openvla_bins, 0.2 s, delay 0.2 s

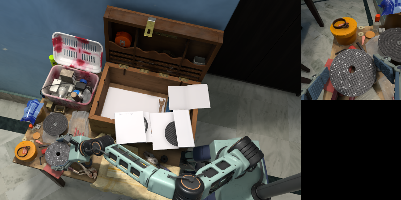R -398 230 1181, -79 22 57, 4 -92 40, 109. Camera 1240, 11 -44 -89

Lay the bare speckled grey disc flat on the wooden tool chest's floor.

131 119 112 128 128 128 184
